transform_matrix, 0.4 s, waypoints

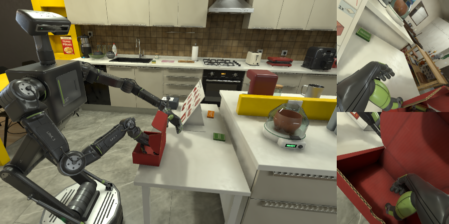R 486 -6 757, 2 1 -100, 98 19 2, 35, tips 16 25 123, 21 73 125, 4 77 125, -12 77 121, -27 80 109. L 607 148 838, -14 -97 -21, -97 9 24, 60, tips 15 -11 124, 21 -85 125, 4 -85 125, -13 -86 121, -28 -88 109. Base. Camera 630 -802 1394, -5 90 -43, 100 7 2
right matrix: -0.189 0.982 0.016 0.486 0.982 0.189 0.012 -0.006 0.008 0.018 -1.000 0.757; gripper: 0.035; thumb: 0.016 0.025 0.123; index: 0.021 0.073 0.125; middle: 0.004 0.077 0.125; ring: -0.012 0.077 0.121; little: -0.027 0.080 0.109
left matrix: 0.212 -0.967 -0.138 0.607 -0.240 0.086 -0.967 0.148 0.947 0.238 -0.214 0.838; gripper: 0.060; thumb: 0.015 -0.011 0.124; index: 0.021 -0.085 0.125; middle: 0.004 -0.085 0.125; ring: -0.013 -0.086 0.121; little: -0.028 -0.088 0.109
base: 0.000 0.000 0.000

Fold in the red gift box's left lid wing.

right matrix: -0.186 0.983 -0.006 0.482 0.983 0.186 -0.007 -0.009 -0.006 -0.008 -1.000 0.740; gripper: 0.067; thumb: 0.014 0.001 0.125; index: 0.021 0.083 0.126; middle: 0.004 0.082 0.126
left matrix: 0.213 -0.967 -0.141 0.574 -0.240 0.088 -0.967 0.133 0.947 0.240 -0.213 0.846; gripper: 0.065; thumb: 0.015 -0.005 0.124; middle: 0.004 -0.086 0.125; ring: -0.013 -0.087 0.121; little: -0.027 -0.087 0.109
